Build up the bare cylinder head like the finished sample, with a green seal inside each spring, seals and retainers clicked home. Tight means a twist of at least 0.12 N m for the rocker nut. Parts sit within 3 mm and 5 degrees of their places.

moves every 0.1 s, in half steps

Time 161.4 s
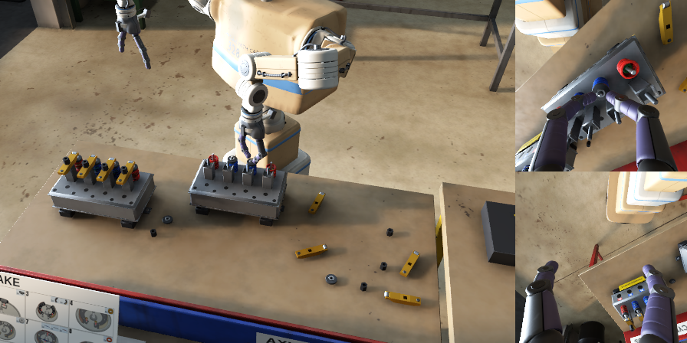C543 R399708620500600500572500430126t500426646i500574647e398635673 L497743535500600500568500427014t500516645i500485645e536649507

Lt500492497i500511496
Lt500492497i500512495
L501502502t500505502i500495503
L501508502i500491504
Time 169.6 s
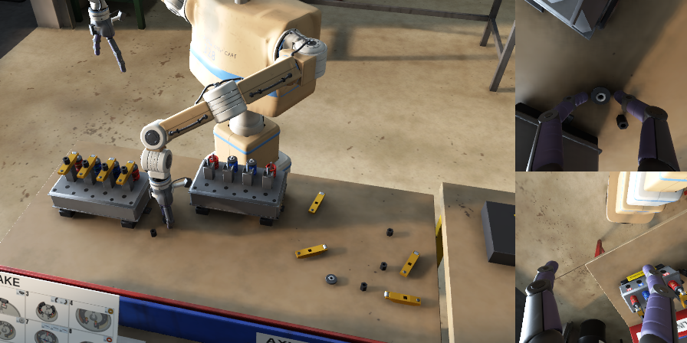C543 R380708615500600500572500431126t500426646i500574647e378635668 L433779506500600500540500409037t500527646i500473646e481683522

Lt500495500
Lt500495500i500504500
Lt500495500i500504500
Lt500495500i500504500
Lt500495500i500504500
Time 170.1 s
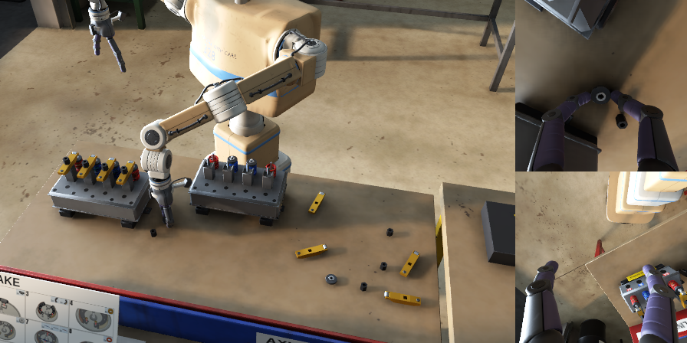C543 R380708615500600500572500431126t500426646i500574647e378635668 L433779506500600499541500409029t500522646i500477646e481683522

L505502505t500497499i500503499
Lt500491497i500512496
Lt500486494i500520492
L505500504t500484494i500521492
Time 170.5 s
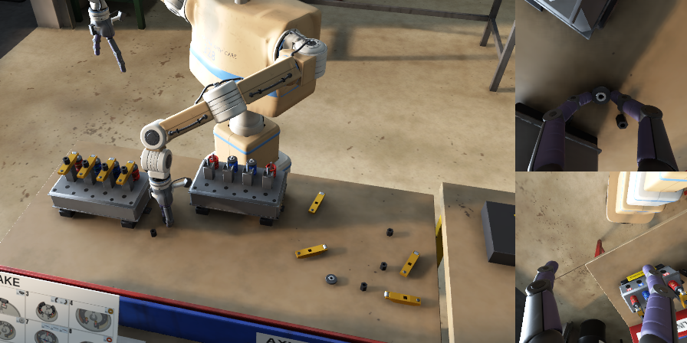C543 R380708615500600500572500431126t500426646i500574647e378635668 L433779506500600499541499409025t500521646i500479646e481683522

L505488504
L505472504
L509448506
L514430510
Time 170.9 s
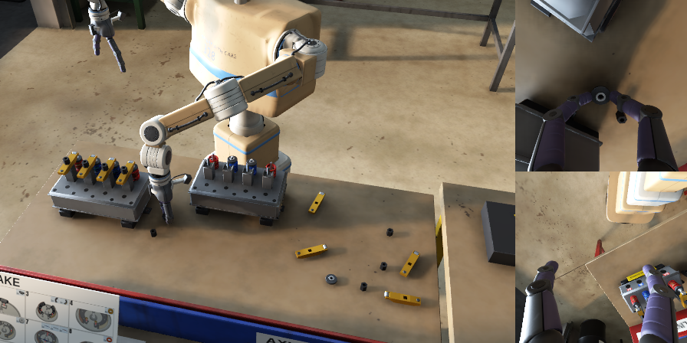C543 R380708615500600500572500431126t500426646i500574647e378635668 L433774506500600500540500409024t500520645i500479646e482679520

L522414518500496500500
L528408526500490500500
L536410535502486501500
L541412540502484499500
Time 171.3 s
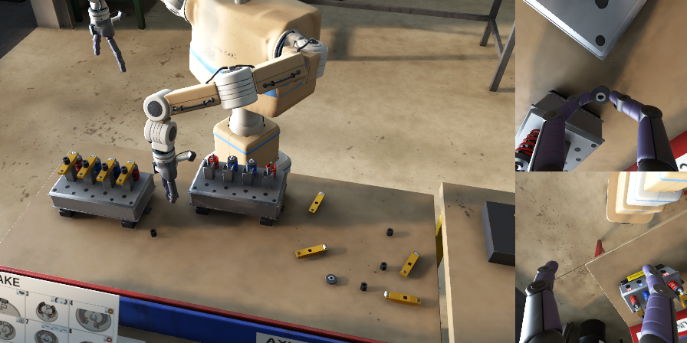C543 R380708615500600500572500431126t500426646i500574647e378635668 L438756511499600499546500411024t500520645i500479646e490666513

L546418544502484499500e536436489
L551422549501484498500e536432495
L556428555501484498500e537434500
L559434558502482499500e539438502
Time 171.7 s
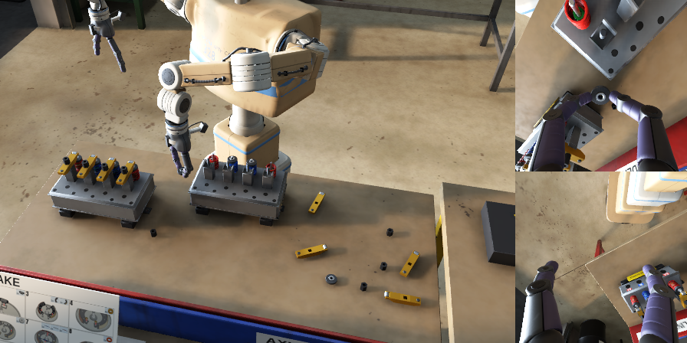C543 R380708615500600500572500431126t500426646i500574647e378635668 L448740521499600499556500417024t500520645i500479646e499652511

L562446561502482499500e537450502
L565456565502484499500e536452506
L565484567503484497500e524472504
L564510563503486497500e511494499
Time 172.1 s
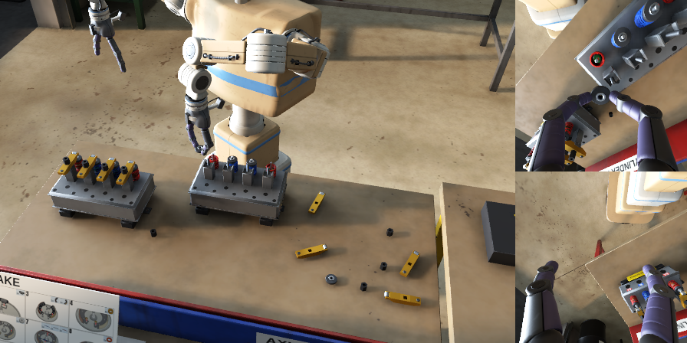C543 R380708615500600500572500431126t500426646i500574647e378635668 L461732534499600499565500424024t500520645i500479646e507642512

L546528546502492499500
L528534528
L515526514
L509512506
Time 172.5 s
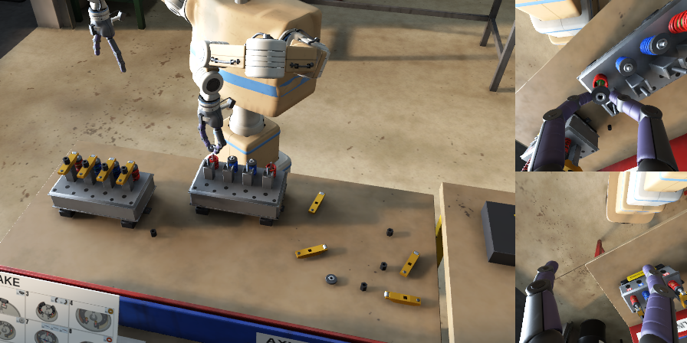C543 R380708615500600500572500431126t500426646i500574647e378635668 L467738541499600500568500426024t500520645i500479646e506645510

hold
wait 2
L502498501
hold
hold
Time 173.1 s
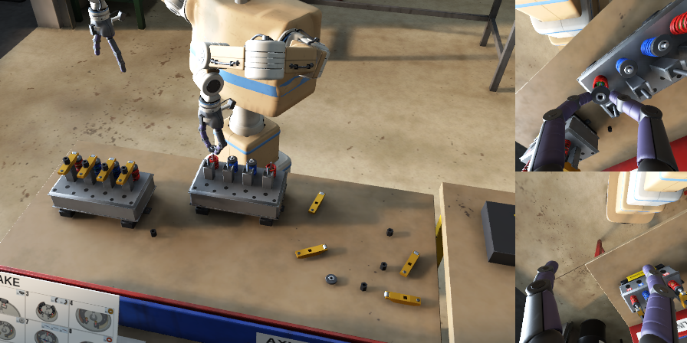C543 R380708615500600500572500431126t500426646i500574647e378635668 L467739541500600500568500426024t500520645i500479646e506645510

L502502501
L500506500
L500510500
L502514501
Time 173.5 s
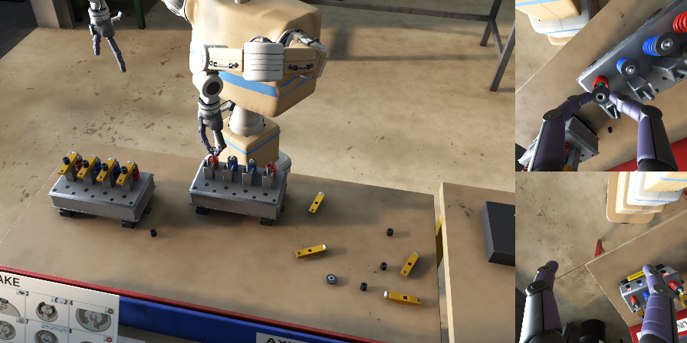C543 R380708615500600500572500431126t500426646i500574647e378635668 L467741541500600500568500426024t500520645i500479646e505647510

L504520501
L504526499
L502522499
L502512501
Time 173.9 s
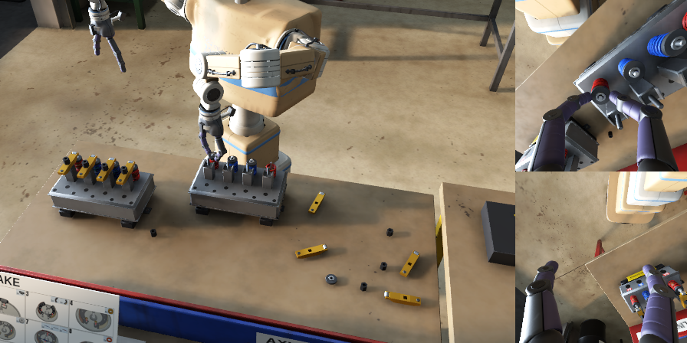C543 R380708615500600500572500431126t500426646i500574647e378635668 L467746541500600500568500426024t500520645i500479646e503650509

hold
hold
hold
Lt500493498i500511497
Lt500501500i500501500
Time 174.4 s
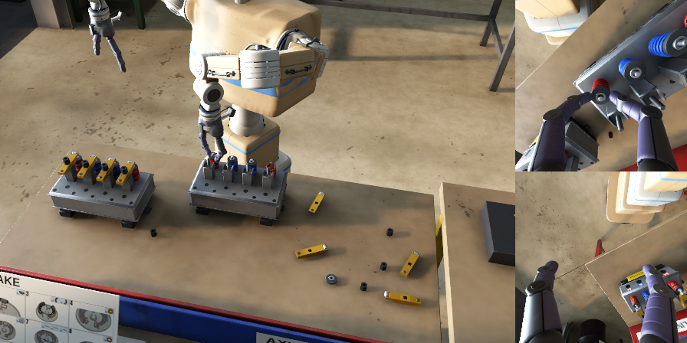C543 R380708615500600500572500431126t500426646i500574647e378635668 L467746541500600500568500426025t500521646i500479646e503651509

Lt500502500i500498500
Lt500503500i500496500
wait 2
Lt500502500
Lt500502500
L504494501t500502500i500499500
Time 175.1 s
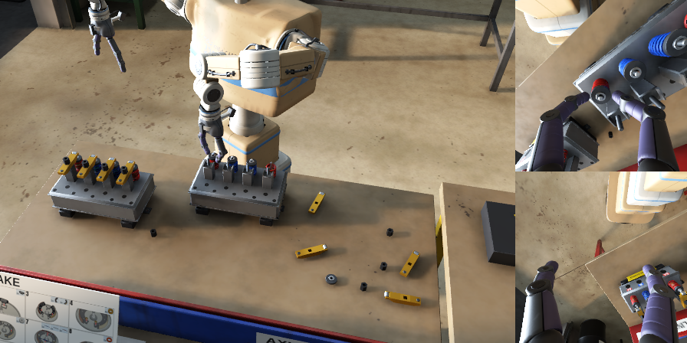C543 R380708615500600500572500431126t500426646i500574647e378635668 L467746541500600500568500426034t500525646i500475646e503651509

L504488501
L503482503t500501500
L501482502
L502486501
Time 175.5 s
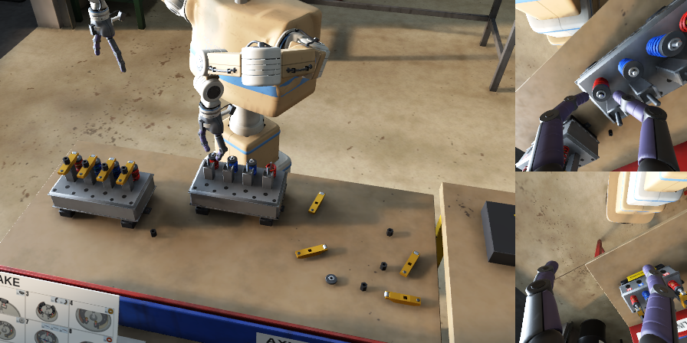C543 R380708615500600500572500431126t500426646i500574647e378635668 L467743541499600500568500426036t500527646i500474646e504649510

hold
hold
hold
Lt500488500i500511500
hold
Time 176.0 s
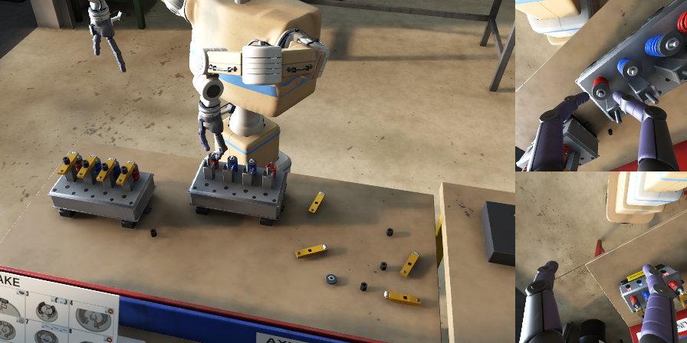C543 R380708615500600500572500431126t500426646i500574647e378635668 L467743541500600500568500426031t500524646i500476646e504648510

Lt500498500i500501500
Lt500496498i500507498
Lt500498500i500504500
Lt500496499i500505499
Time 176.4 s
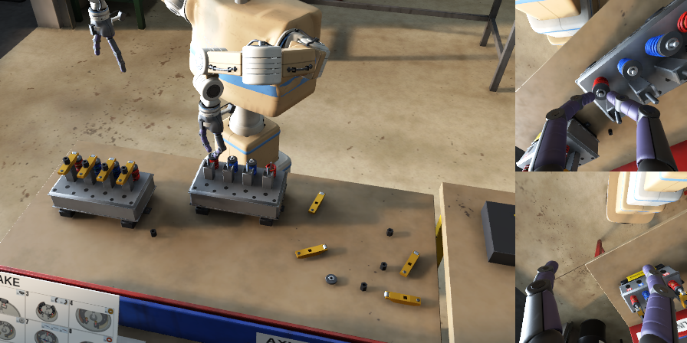C543 R380708615500600500572500431126t500426646i500574647e378635668 L467743541500600500568500426015t500516645i500485646e504648510

Lt500494498i500508497
Lt500501501i500499501
Lt500499500i500503500
Lt500495499i500508498
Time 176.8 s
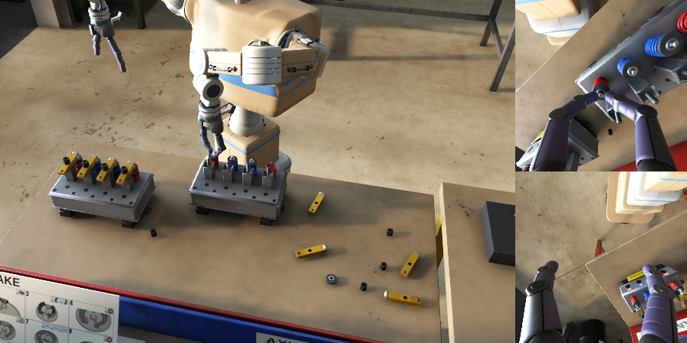C543 R380708615500600500572500431126t500426646i500574647e378635668 L467743541500600500568500426010t500514645i500487645e504648510

L504500501t500501501i500498501
L504506501
L502512501
L502514501
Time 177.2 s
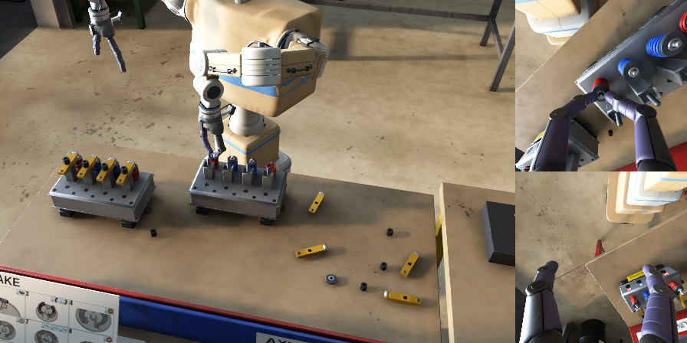C543 R380708615500600500572500431126t500426646i500574647e378635668 L467744541500600500568500426010t500514646i500488646e503649509

L502516501
L502520499i500496502
L502520499i500497502
L504520499t500495499i500503500
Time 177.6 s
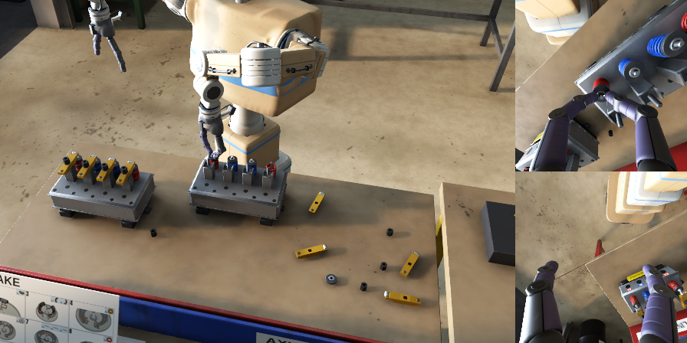C543 R380708615500600500572500431126t500426646i500574647e378635668 L467744541500600500568500426010t500515645i500488644e503650509

Lt500492497i500509497
Lt500490496i500512496
hold
L502518501t500494499i500507499
Lt500493499i500508499
L502508501t500495499i500506500
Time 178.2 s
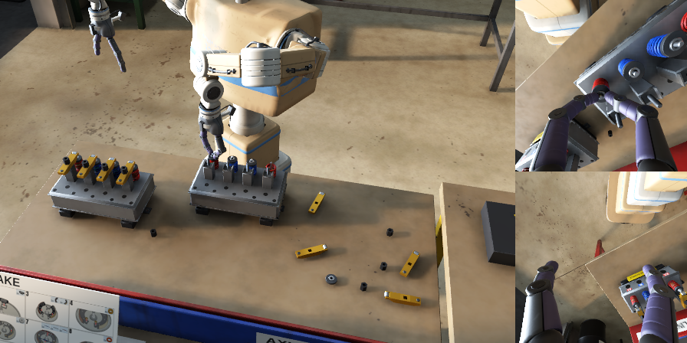C543 R380708615500600500572500431126t500426646i500574647e378635668 L467745541500600500568500427008t500514645i500489643e503650509

L502492501t500503500i500497501
L504478499t500511501i500486503
L505466497t500514501i500483502
L514458487500500500500t500511501e529470500
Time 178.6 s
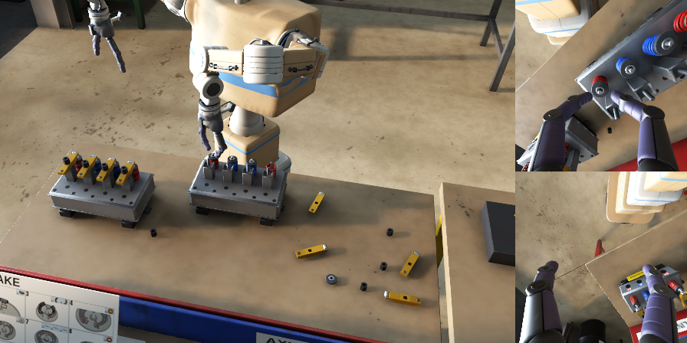C543 R380708614500600500572500431126t500426646i500574647e378635668 L467740540500600500568500427032t500525646i500477646e505648509

L525452468e550466493
L540454445500502500500
L555462426500504500500
L566478417500506500500
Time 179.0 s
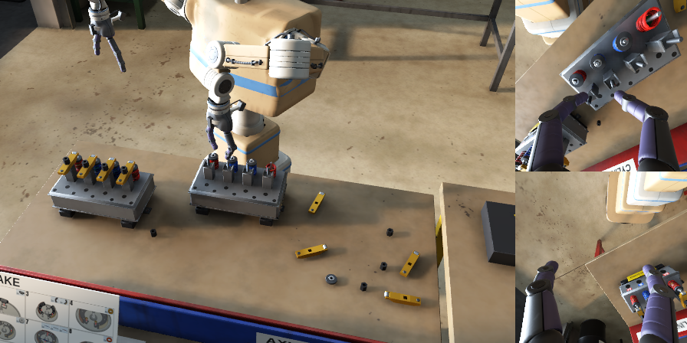C543 R380708615500600500572500431126t500426646i500574647e378635668 L476732528499600500566501425039t500528646i500472646e520642506

L569490413500506500500
L571500414499506498500
L573508416499506498500e581512493
L575514417498506499500e579508501
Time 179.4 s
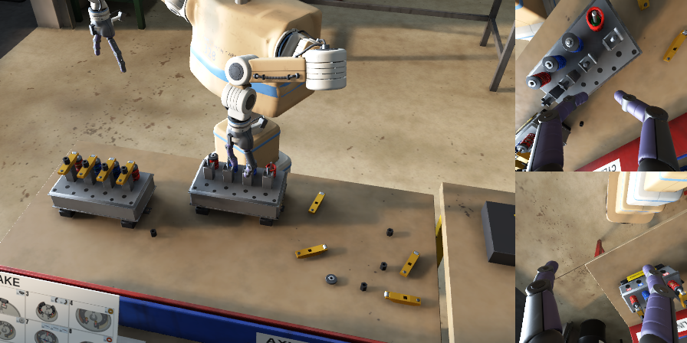C543 R380708614500600500572500431126t500426646i500574647e378635668 L489732512500600501563501423039t500529646i500472646e540646502

L574518419498506499500
L573520422498506499500
L573526422498506499500
L577530422496506499500
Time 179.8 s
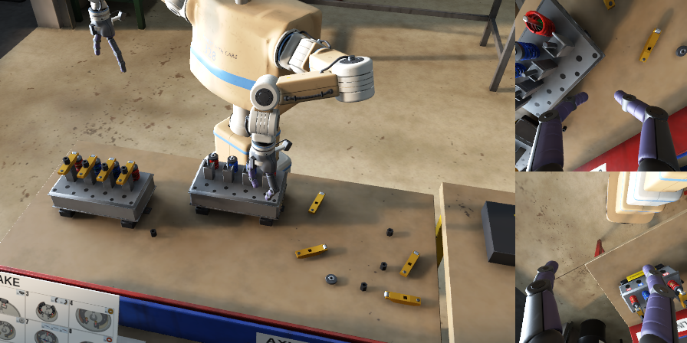C543 R380708614500600500572500431126t500426646i500574647e378635668 L506738493499600501559502419039t500529646i500472646e556652501

L579532424497506497500
L575534429497506497500
L577538430498506499500
L577540432498506499500
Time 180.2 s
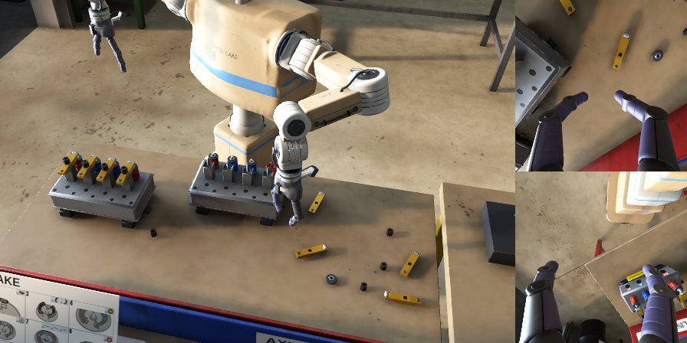C543 R380708614500600500572500431126t500426646i500574647e378635668 L522746477499600502556502417039t500529646i500472646e566661502

L579540432496506499500
L578542434496506499500
L577544438496506499500
L578548441497506497500e502538494
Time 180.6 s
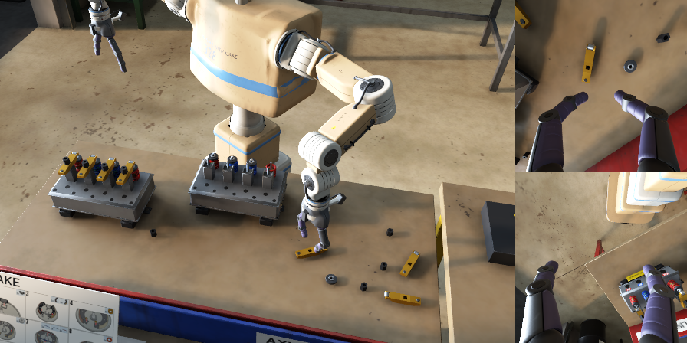C543 R380708614500600500572500431126t500426646i500574647e378635668 L539756464499600501552502414039t500529646i500472646e570667503

L575550444497504497500e496542491
L565548453496504499500e486534492
L547540465e486526492
L527528476e486520490
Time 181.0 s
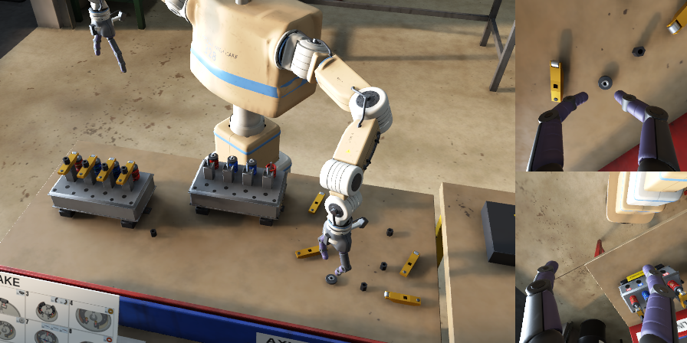C543 R380708614500600500572500431126t500426646i500574647e378635668 L550765455500600501550501413039t500529646i500472646e569675501

L511512489e489512493
L503502497e493504496
Le497504495
L499496502
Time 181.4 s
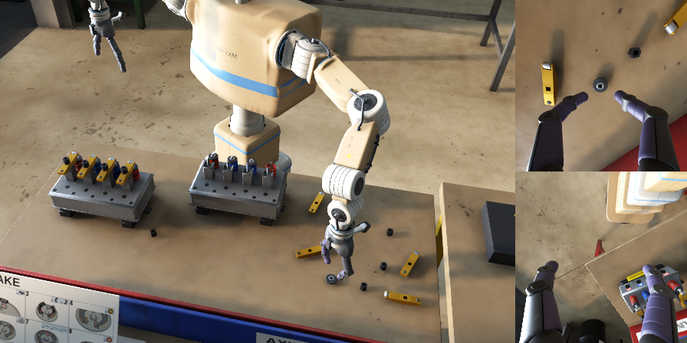C543 R380708614500600500572500431126t500426646i500574647e378635668 L552767453500600500550500413039t500529646i500472646e568676501

hold
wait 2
L499496504
L496496505
hold
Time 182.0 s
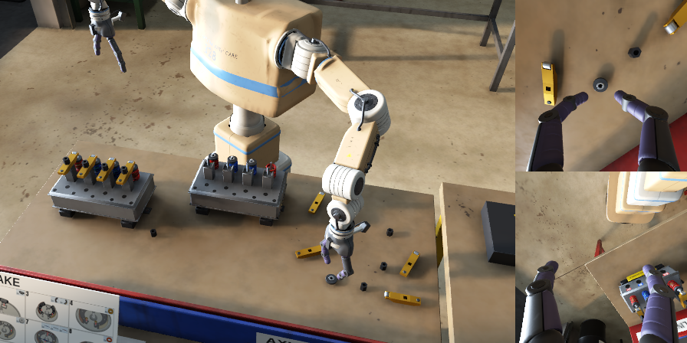C543 R380708614500600500572500431126t500426646i500574647e378635668 L552767453500600500550500413039t500529646i500472646e568676501

hold
hold
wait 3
L499510504
L499526504
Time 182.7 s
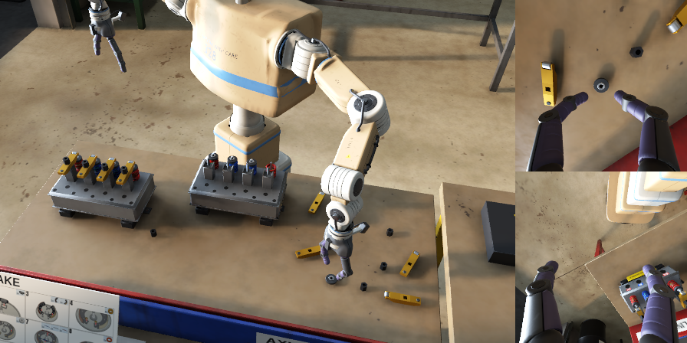C543 R380708614500600500572500431126t500426646i500574647e378635668 L551769454500600500550500413039t500529646i500472646e568677501

L499538504
L499542502500500500500
L499536502
L501524502
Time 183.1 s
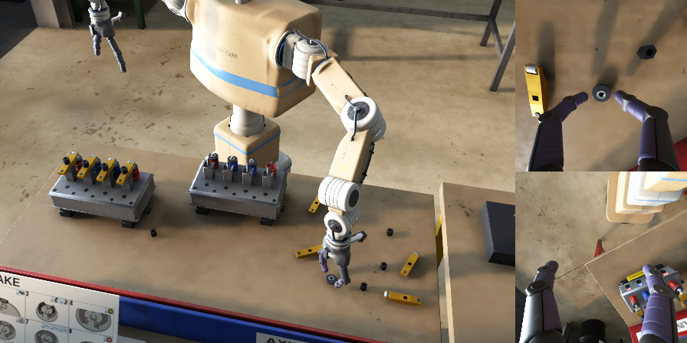C543 R380708614500600500572500431126t500426646i500574647e378635668 L551778454500600500550500413039t500529646i500472646e565680499

L501514502
L499504504
L499498504500500500500
hold
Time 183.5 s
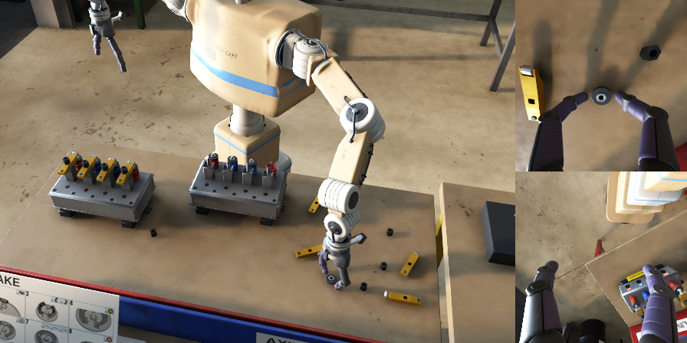C543 R380708614500600500572500431126t500426646i500574647e378635668 L551779454500600500550500413039t500529646i500473646e565681499

L499498502i500499501
hold
Lt500495500i500504500
hold
Li500504500
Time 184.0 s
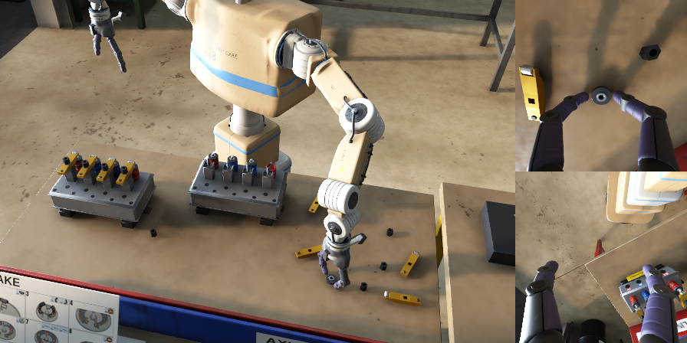C543 R380708614500600500572500431126t500426646i500574647e378635668 L551779454500600500550500413035t500525646i500474646e564681499

Lt500495500i500504500
Li500504500
Lt500495500i500504500
Lt500495500i500501500
L501500504t500497499i500504499
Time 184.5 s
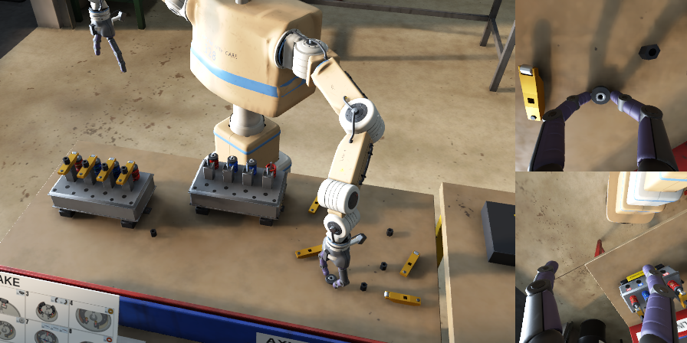C543 R380708614500600500572500431126t500426646i500574647e378635668 L551779453500600500550500413028t500522646i500477647e565681499

Lt500492497i500513496
Lt500486494i500522492
L498498506t500485495i500522492
L495488509t500485495
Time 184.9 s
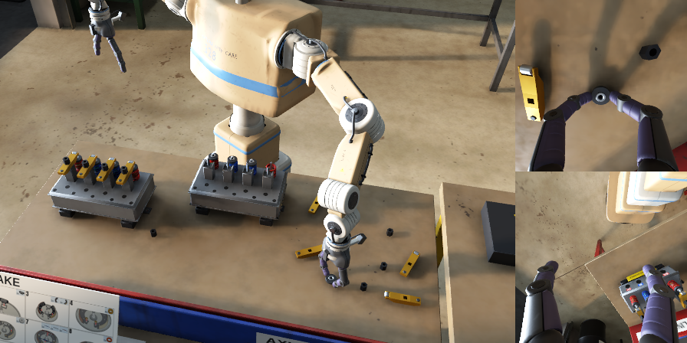C543 R380708614500600500572500431126t500426646i500574647e378635668 L551779454500600500550500413024t500520645i500479646e565681499

L490474514
L474460526
L460452541
L444448553
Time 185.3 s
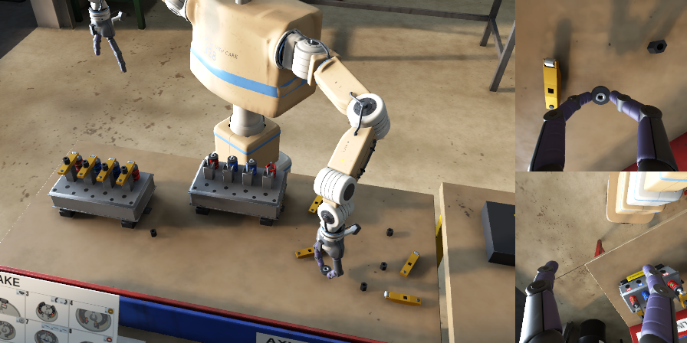C543 R380708614500600500572500431126t500426646i500574647e378635668 L547774457500600500550500413024t500520646i500479646e569678501

L436446561
L433446565
L431446564502502501500
L431448564
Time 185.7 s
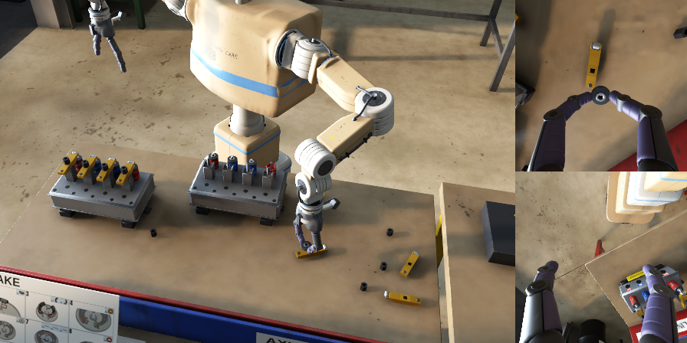C543 R380708614500600500572500431126t500426646i500574647e378635668 L532762471500600499549499413024t500520646i500479646e572676502

L430448566e472468490
L430448566e462454488
L430446566502502501500e460454487
L432448568e451450489
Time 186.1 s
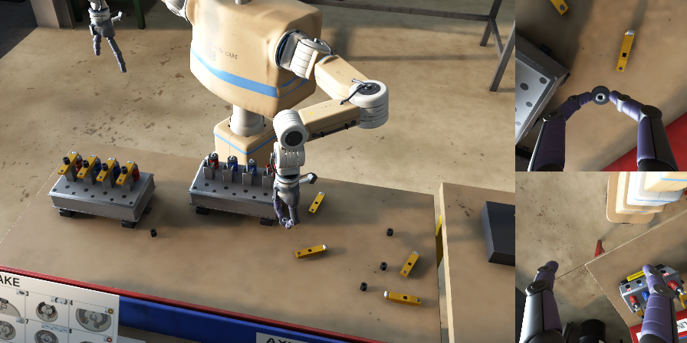C543 R380708614500600500572500431126t500426646i500574647e378635668 L518752484500600499548499412024t500520646i500479646e566668500

L430448568e444440491
L430446566e437440495
L432444566e436442499
L432446566502502501500e430438506
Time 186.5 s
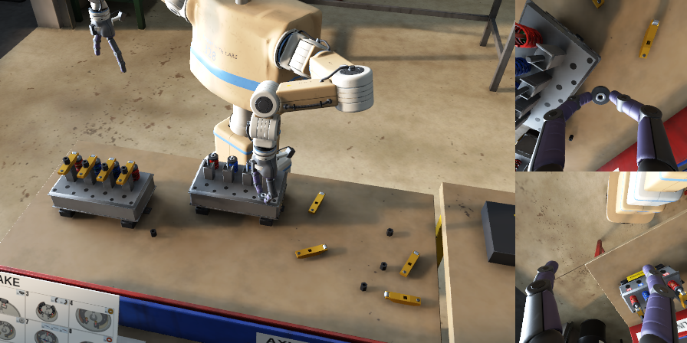C543 R380708614500600500572500431126t500426646i500574647e378635668 L503741497500600499548499412024t500520646i500479646e554656500

L433446565e429440510
L433448563e430448514
L436450561
L448456552
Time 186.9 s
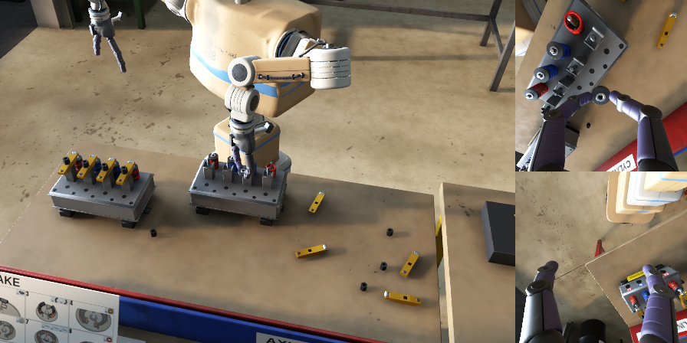C543 R380708614500600500572500431126t500426646i500574647e378635668 L489730510500600499547499412024t500520646i500479646e540644503

L462468539
L479480523502502501500
L491490510
hold
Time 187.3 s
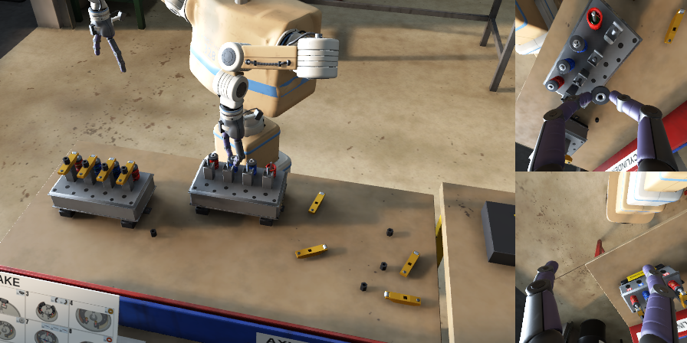C543 R380708615500600500572500431126t500426646i500574647e378635668 L484726515500600500547500411024t500520646i500479646e535641504

hold
hold
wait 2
L504500499
hold
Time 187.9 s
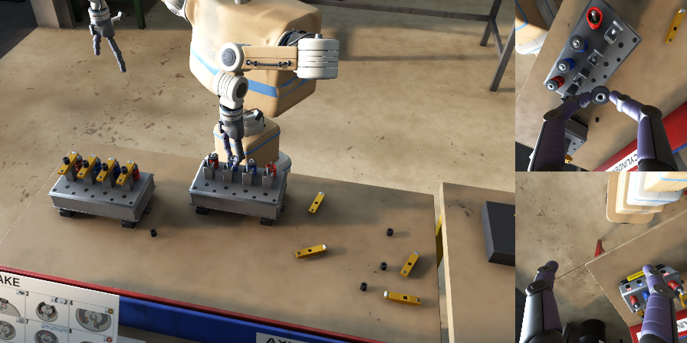C543 R380708614500600500572500431126t500426646i500574647e378635668 L484726515500600500547500411024t500520646i500479646e535641504

hold
hold
B500501501
B496505510
B489513526
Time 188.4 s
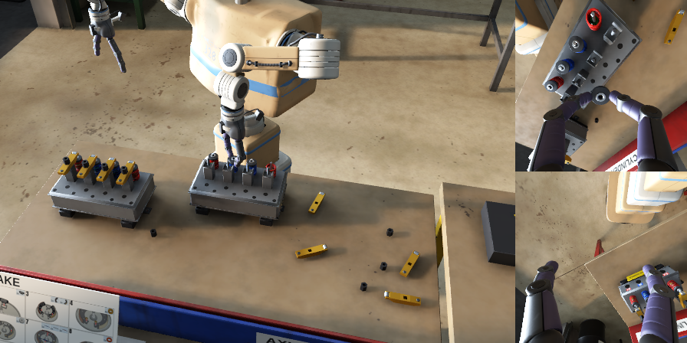C543 R380708613500600500573500432126t500426646i500574647e379635667 L485726515500600500547500412024t500520646i500479646e537641505

B482521544
B476527557
B474529562
B474530562
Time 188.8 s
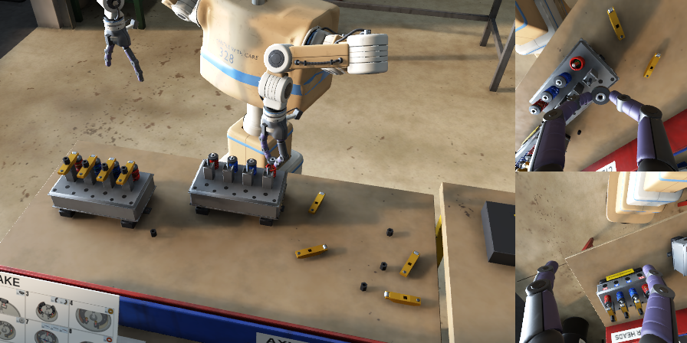C543 R395708599500600500581500442126t500426646i500574647e387635649 L511726515500600500558500419024t500520646i500479646e568641513

B478526554
B484519539
B492510520
hold
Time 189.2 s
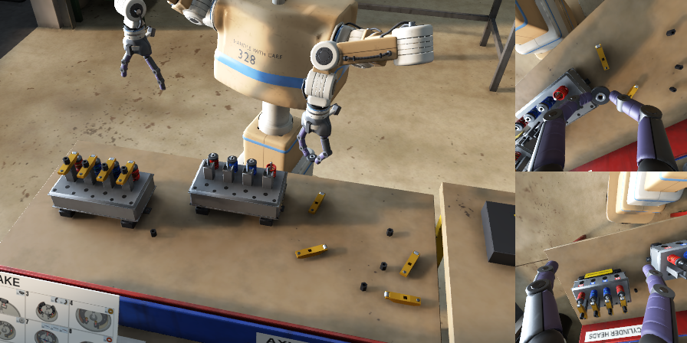C543 R412708585500600500588500453126t500426646i500574647e395635636 L539726518499600500569500428024t500520646i500479646e591641522

hold
hold
hold
R505496504 L496500507
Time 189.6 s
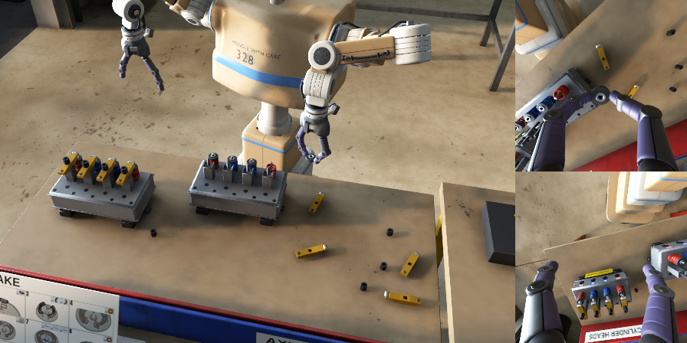C543 R411708585500600500589500453126t500426646i500574647e395635636 L539726518500600500569500428024t500520646i500479646e591641522

L482506514
L463512521
L449516528
L439520533500502500500
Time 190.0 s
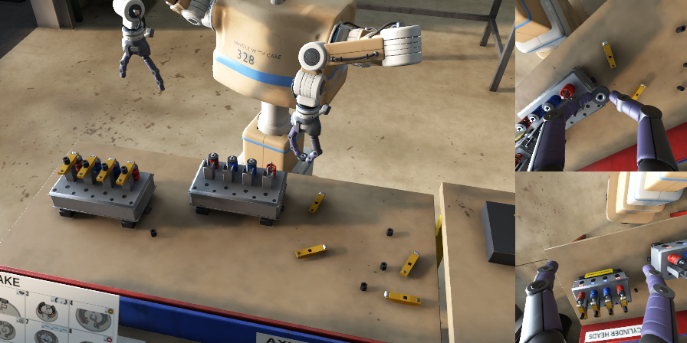C543 R411708585500600500589500453126t500426646i500574647e395635636 L531729522500600500569500428024t500520646i500479646e583642520

L432524537
L429528539
L434528536e421512501
L448526529
